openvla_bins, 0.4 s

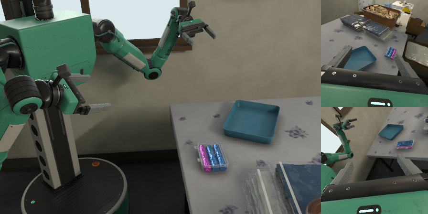R -186 -42 878, 66 -7 75, 57 69 -44, 110. L 187 -303 1362, 45 68 -58, -89 30 -35, 110. Camera 1470, -3 -88 -47

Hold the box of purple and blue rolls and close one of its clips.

144 139 141 122 133 134 218 128 149 119 135 131 132 255
